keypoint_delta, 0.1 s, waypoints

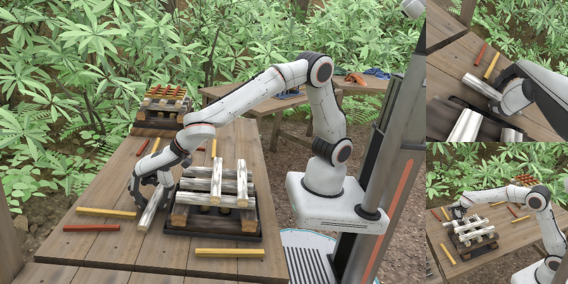R -151 574 763, 1 100 0, -100 1 9, 38, tips 21 37 177, 33 96 178, 9 97 178, -14 57 94, -30 56 84. Base. Camera 600, 3 42 91, 100 -6 0

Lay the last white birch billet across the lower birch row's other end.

R500499500496501501505501501t500500500i500500500m500500499r500500500l499501499 B500500500
